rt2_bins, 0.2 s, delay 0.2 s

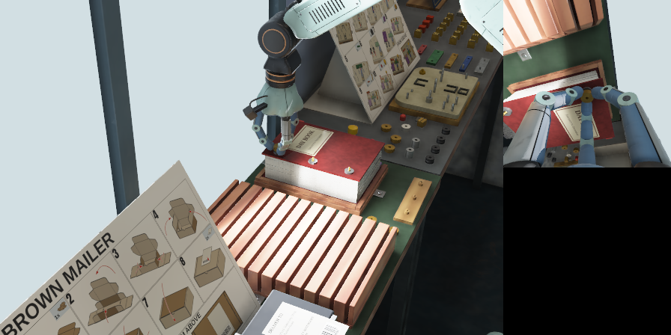R 546 153 99, 0 0 -100, 86 -51 0, 15, tips 0 -16 146, 13 8 146, -14 7 147. Base. Camera -257 1131 894, 55 -62 -56, -74 -67 0

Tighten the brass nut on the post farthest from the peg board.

0 128 128 128 128 128 96 253 128 123 130 135 132 132 122 133 131 128 128 128
